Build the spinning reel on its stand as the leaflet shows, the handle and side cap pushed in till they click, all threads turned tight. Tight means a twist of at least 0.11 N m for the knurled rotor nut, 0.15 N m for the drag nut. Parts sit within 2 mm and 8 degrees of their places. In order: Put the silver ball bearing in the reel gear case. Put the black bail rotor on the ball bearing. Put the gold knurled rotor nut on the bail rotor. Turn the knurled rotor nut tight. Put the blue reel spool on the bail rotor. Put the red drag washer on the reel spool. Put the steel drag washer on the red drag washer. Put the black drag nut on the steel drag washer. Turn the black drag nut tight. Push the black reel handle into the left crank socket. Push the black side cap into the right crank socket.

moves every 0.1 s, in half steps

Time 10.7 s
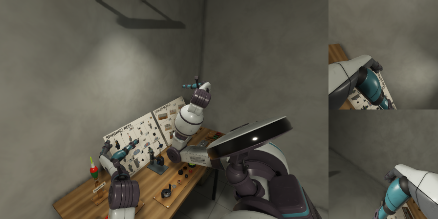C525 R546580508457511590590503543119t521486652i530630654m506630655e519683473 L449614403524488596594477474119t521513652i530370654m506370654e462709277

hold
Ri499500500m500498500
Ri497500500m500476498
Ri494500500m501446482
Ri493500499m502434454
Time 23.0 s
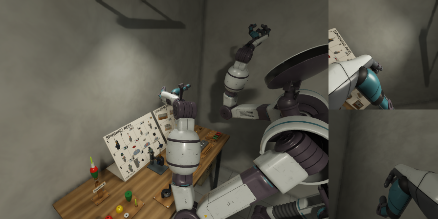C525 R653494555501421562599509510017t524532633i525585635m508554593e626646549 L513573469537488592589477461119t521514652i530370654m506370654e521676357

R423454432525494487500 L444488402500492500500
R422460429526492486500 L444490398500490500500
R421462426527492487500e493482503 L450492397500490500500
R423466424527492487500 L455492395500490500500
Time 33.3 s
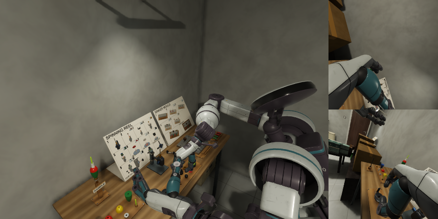C525 R518670415484596479409477466017t524532633i525585635m508554593e595625544 L491605354486488598597476511119t521514652i530370654m506370654e565714292

R500500500
hold
hold
hold
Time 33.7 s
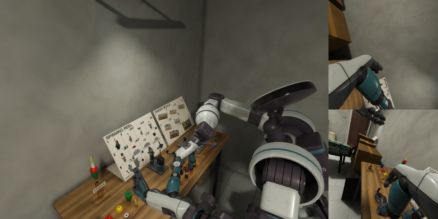C525 R518670415484596478408478466017t524532633i525585635m508554593e595624544 L491605354486488598597476511119t521514652i530370654m506370654e565714292

R500508504500502500500
R500518512503506499500
R497536524506514494500
R496548533510522492500
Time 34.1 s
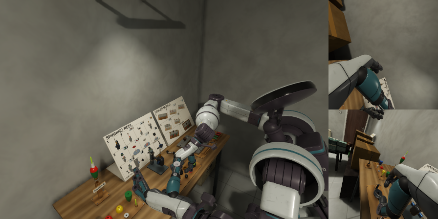C525 R518674419485597482406480472017t524532633i525585635m508554593e595626544 L491605354486488598597476511119t521514652i530370654m506370654e565714292

R493558541514530490500e488504492
R494564543515532488500e484500488
R494564543515534488500e480502483
R495566542515532488500e478508479
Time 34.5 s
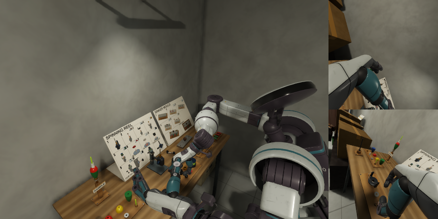C525 R516687427490599493401490492017t524532633i525585635m508554593e593628542 L491605354486488598597476511119t521514652i530370654m506370654e565714292

R496558533514528490500e476510478
R498550522512520493500e478512479
R498536511508512495500e486510489
R498524506e493508493
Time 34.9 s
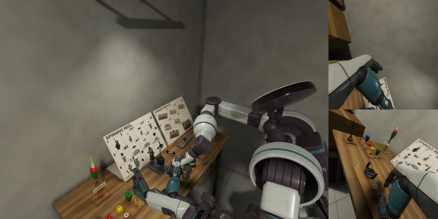C525 R516696432495600500400495504017t524532633i525585635m508554593e589630539 L491605354486488598596476511119t521514652i530370654m506370654e565714292

R499510502
hold
hold
hold
R500506500
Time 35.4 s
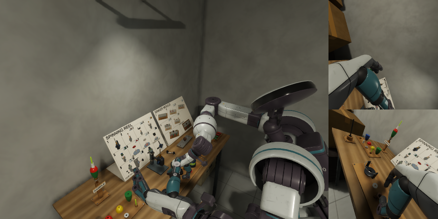C525 R516697432495600501400494504017t524532633i525585635m508554593e589631539 L491605354486488598597476511119t521514652i530370654m506370654e565714292

R500510500
R499518497
R499522497
R498526499
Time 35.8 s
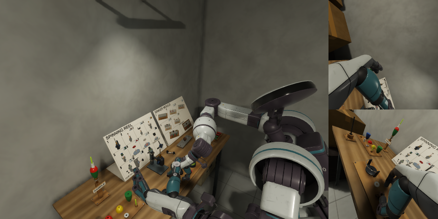C525 R516701432495600501400495504017t524532633i525585635m508554593e588633538 L491605354486488598596476511119t521514652i530370654m506370654e565714292

R500524500
R500518500
R502512501
Re500498500
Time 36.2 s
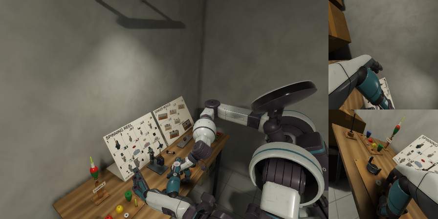C525 R516704432495600501400495504017t524532633i525585635m508554593e588636538 L491605354486488598597476511119t521514652i530370654m506370654e565714292

hold
hold
Rt500501500i500498500
Rt500505500i501495500
hold
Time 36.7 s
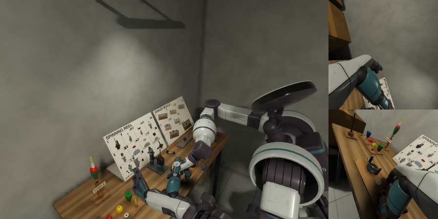C525 R516704432495600501400495504015t524533633i526583635m508554593e588635538 L491605354486488598597476511119t521514652i530370654m506370654e565714292

Ri501495500
Ri500495500
Ri500495500
Rt500501500i500495500
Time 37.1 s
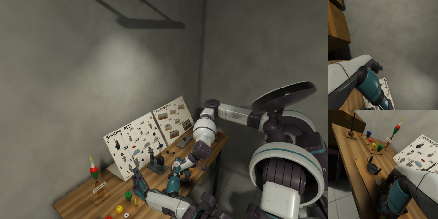C525 R516704432495600501400495504008t524537633i526577635m508554593e588635538 L491605354486488598597476511119t521514652i530370654m506370654e565714292

Rt500503500i501495500
Rt499500500i500500501
Rt500501499i500499499m500500499
Rt500502499i500497498m500500496
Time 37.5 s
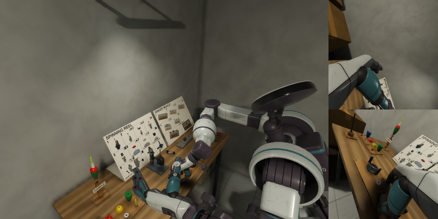C525 R516704432495600501400494504007t524538633i527575636m508554593e588635538 L491605354486488598597476511119t521514652i530370654m506370654e565714292

hold
Rt501504499i501496499m500500496
Rm500500496
Rm500500496
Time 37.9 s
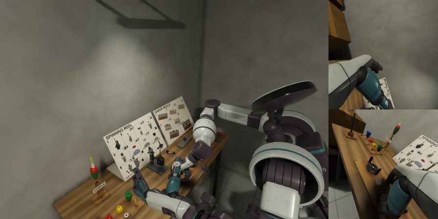C525 R516704432495600501400494504006t524538633i527574635m508555587e588635538 L491605354486488598597476511119t521514652i530370654m506370654e565714292

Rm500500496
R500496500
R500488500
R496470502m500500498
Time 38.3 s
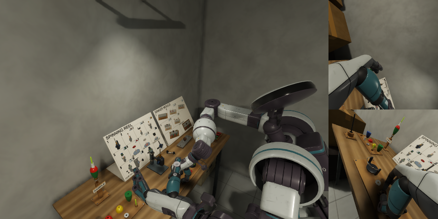C525 R516703432495600501400495504006t524538633i527574635m509555584e588635539 L491605354486488598596476511119t521514652i530370654m506370654e565714292

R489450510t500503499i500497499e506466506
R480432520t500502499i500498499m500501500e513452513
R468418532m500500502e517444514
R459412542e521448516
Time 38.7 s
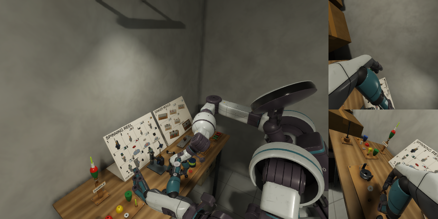C525 R512691435494600501400494504006t524538633i527574636m509555583e590627540 L491605354486488598597476511119t521514652i530370654m506370654e565714292

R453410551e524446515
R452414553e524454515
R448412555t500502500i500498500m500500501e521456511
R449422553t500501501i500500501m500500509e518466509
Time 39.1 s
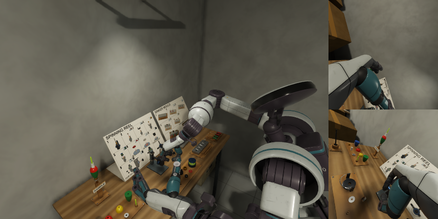C525 R503673446495600501400495504003t525540632i527572635m509555584e595617543 L491605354486488598597476511119t521514652i530370654m506370654e565714292

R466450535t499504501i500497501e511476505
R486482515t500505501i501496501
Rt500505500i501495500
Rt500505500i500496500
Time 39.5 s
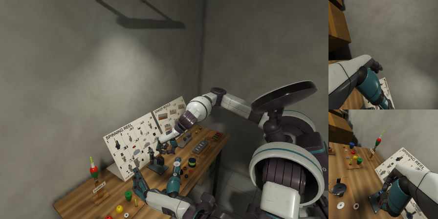C525 R498666450495600500400495504000t524545633i528568636m509554593e596614544 L491605354486488598597476511119t521514652i530370654m506370654e565714292

R500500500t500501500i499503500
R501506498500496500500t500497500i499507500
R502514494500492500500t500492500i499510500
R505526489500482500500t500490500i499511500
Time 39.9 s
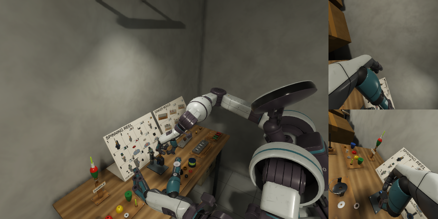C525 R498668450495600500400495501000t524543633i527573636m509555593e597615544 L491605354486488598597476511119t521514652i530370654m506370654e565714292

R507534485500470500500t500489501i499511500
R508538484500464500500t500491501i499508499
R508538484498462499500t500495500e510528511
R506538483498460499500e510528511
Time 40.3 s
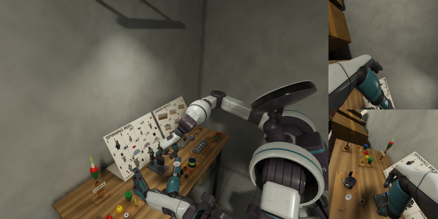C525 R500675446495600500402495479017t524532634i526584635m509555593e598620546 L491605354486488598597476511119t521514652i530370654m506370654e565714292

R506538483497460501500t500500499e510530511
R506538483497460501500
R508538484497460501500
R508538484498460499500
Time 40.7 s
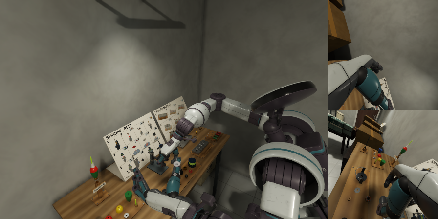C525 R501681443495600498411495455017t524532633i526585635m509555593e599626548 L491605354486488598597476511119t521514652i530370654m506370654e565714292

R507538485500460500500
R505538484500460500500
R505540484498462499500e493532496
R506540487498464499500e491534492
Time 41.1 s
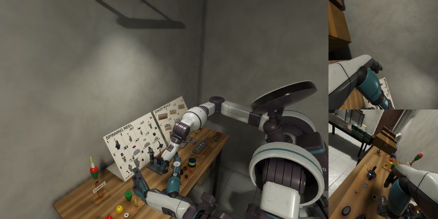C525 R502689440496600497427495432017t524532633i526585635m509555593e598633547 L491605354486488598597476511119t521514652i530370654m506370654e565714292

R505540489498466499500e493534493
R503534492500474500500e494530494
R500526496
R501514498
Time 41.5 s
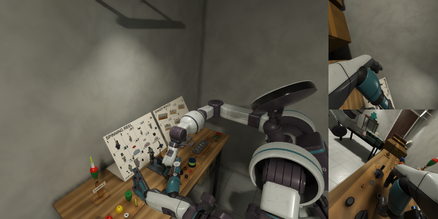C525 R503697438497600496442495418017t524532633i526585635m509555593e596639546 L491605354486488598596476511119t521514652i530370654m506370654e565714292

hold
hold
hold
R500504500
